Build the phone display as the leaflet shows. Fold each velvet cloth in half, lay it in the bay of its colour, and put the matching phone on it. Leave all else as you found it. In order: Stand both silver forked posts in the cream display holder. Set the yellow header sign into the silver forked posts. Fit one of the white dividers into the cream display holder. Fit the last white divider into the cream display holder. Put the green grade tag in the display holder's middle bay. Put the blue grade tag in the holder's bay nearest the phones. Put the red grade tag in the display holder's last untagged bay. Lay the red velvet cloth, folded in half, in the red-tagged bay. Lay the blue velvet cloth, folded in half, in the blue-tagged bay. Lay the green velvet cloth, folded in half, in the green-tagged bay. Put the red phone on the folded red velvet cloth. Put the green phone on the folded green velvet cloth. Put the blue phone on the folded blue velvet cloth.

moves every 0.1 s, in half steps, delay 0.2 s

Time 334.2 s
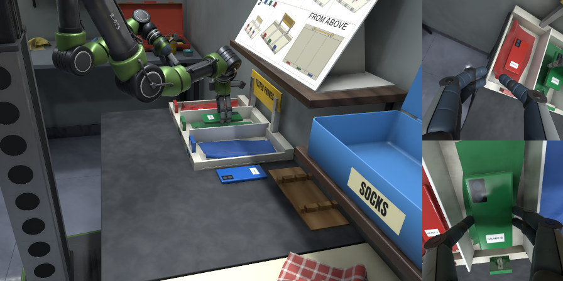C529 R515647559505600499520498402064t500460645i512541647m488541646e455587481 L467623613548587512551483416020t500520645i512482646m488482646e386595550

hold
R502504498
hold
hold
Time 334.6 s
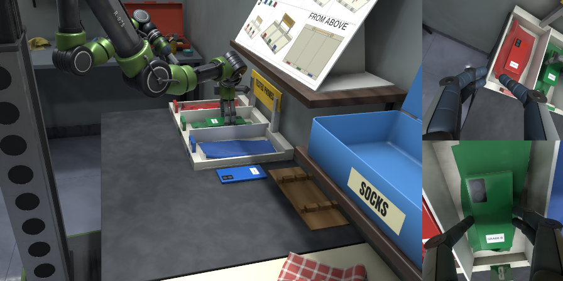C529 R518651560503600498521498402064t500460645i512541647m488541646e458585483 L467623613548587512551483416020t500520645i512482646m488482646e386595550

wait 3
R498498496
hold
hold
R498496498
hold
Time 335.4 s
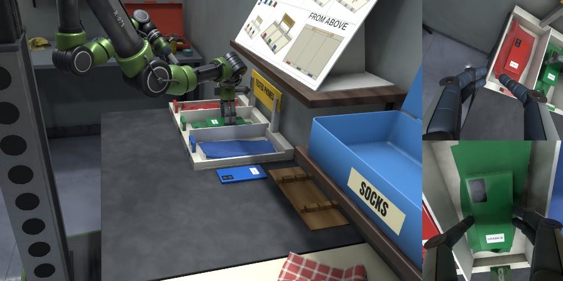C529 R518652560503600499521498402064t500460645i512541647m488541646e458585483 L467623613548587512551483416020t500520645i512482646m488482646e386595550

hold
R498504498
R498510500
R498516500
R498518500
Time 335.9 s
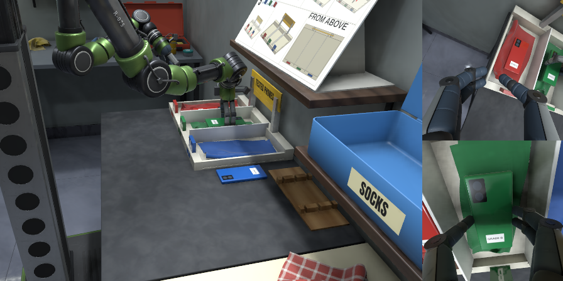C529 R518652560503600499521498402064t500460645i512541647m488541646e458585483 L467623613548587512551483416020t500520645i512482646m488482646e386595550

R498516500
R498514500
R498512500
R498508500
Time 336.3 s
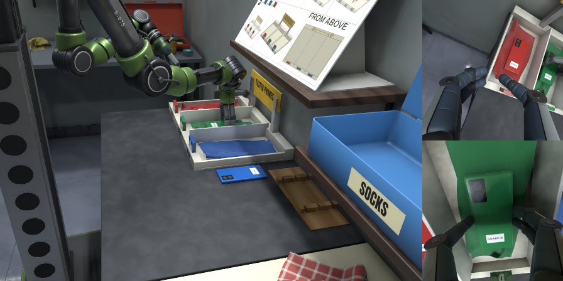C529 R518655560503600498521498402064t500460645i512541647m488541646e458585483 L467623613548587512551483416020t500520645i512482646m488482646e386595550

R498506498
hold
R500500498
hold
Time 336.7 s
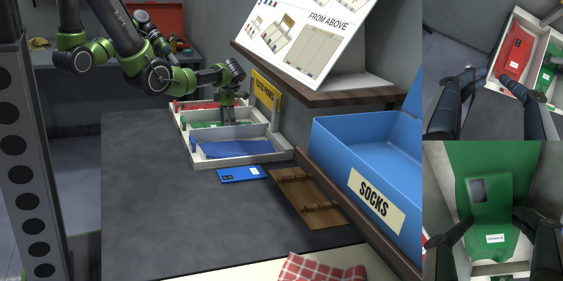C529 R517657560503600498521498402064t500460645i512541647m488541646e459585484 L467623613548587512551483416020t500520645i512482646m488482646e386595550

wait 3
R498500498
hold
hold
Ri500480497m500480497
Rt500517497i500486498m500486498
Rt500504500i500496500m500496500
Rt500495501i500504500m500504500
Rt500494501i500505500m500505500
Rt500494500i500505500
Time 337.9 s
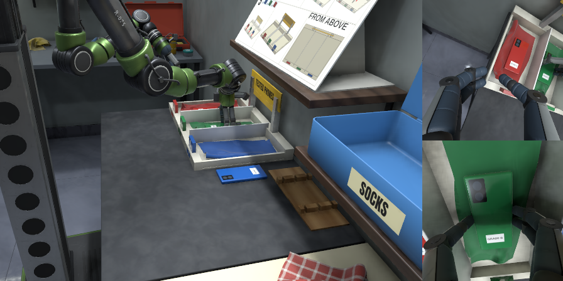C529 R517657560503600499521498402065t500459645i512541647m488541646e459585484 L467623613548587512551483416020t500520645i512482646m488482646e386595550

Ri500503500
Rt500496500i500501500m500501500
hold
hold
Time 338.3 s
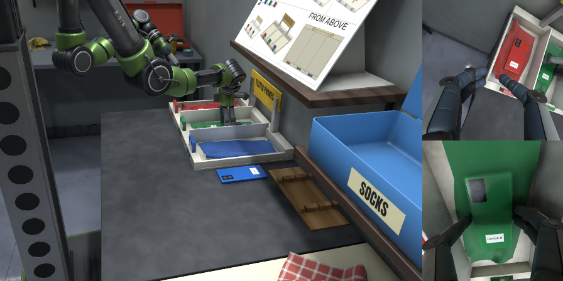C529 R517657560503600499521498402076t500453645i512546647m488546646e459585484 L467623613548587512551483416020t500520645i512482646m488482646e386595550

hold
R498490500t500499500
R498480500
R496464498t500501500
R492450497
R484436494500500498500t500502500
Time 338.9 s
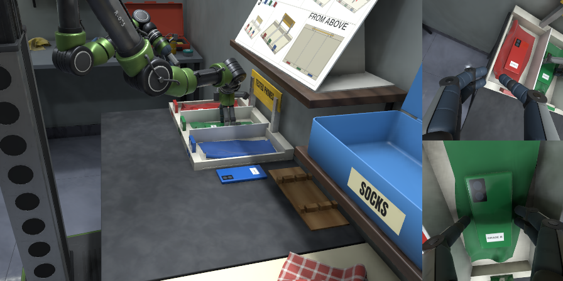C529 R517656560503600499521498402077t500451646i512546647m488546646e458585484 L467623613548587512551483416020t500520645i512482646m488482646e386595550

R473428489503500494500
R454428473505498490500
R438434456505496486500
R428452435505496486500
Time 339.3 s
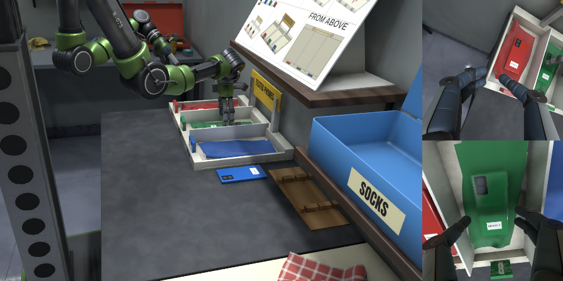C529 R515647560505600499521498402076t500453646i512546647m488546646e455587481 L467623613548587512551483416020t500520645i512482646m488482646e386595550

R428472416503496486500t500498500i500502500m500502500
R443488402503498488500
R465496392503498490500t500496500i500504500m500504500
R491498387t500496500i500504500m500504500
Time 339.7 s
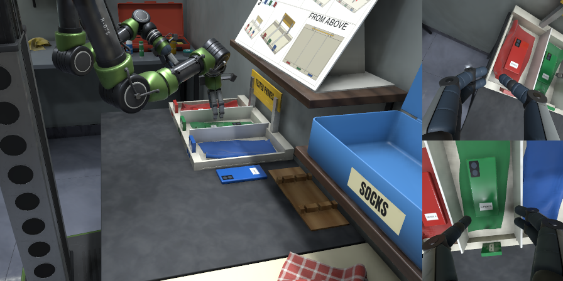C529 R505638551512599503523500403076t500453646i512546647m488546646e443593470 L467623613548587512551483416020t500520645i512482646m488482646e386595550

R511500385t500496500m500504500
R522502384t500495500i500505500m500505500
R526504384
R526504384t500494500i500506500m500506500
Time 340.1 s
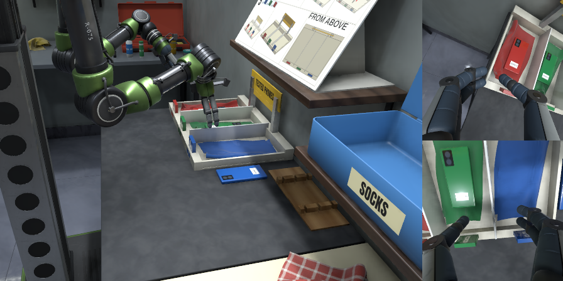C529 R502638533517599504523500403085t500449646i512550647m488550647e432596457 L467623613548587512551483416020t500520645i512482646m488482646e386595550

R526502384t500496500m500504500
R528502384t500494500i500506500m500506500
R527502386
R531506389t500495500i500506500m500506500
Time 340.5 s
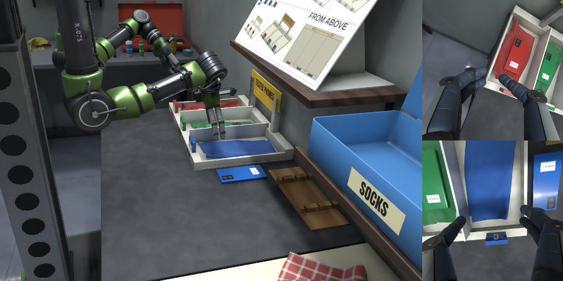C529 R506638513517599505524501403096t500443646i512556647m488556647e426596452 L467623613548587512551483416020t500520645i512482646m488482646e386595550

R537510391498500502500i500504500m500504500
R548520398
R558526405496500504500t500499500
R560534420495500506500
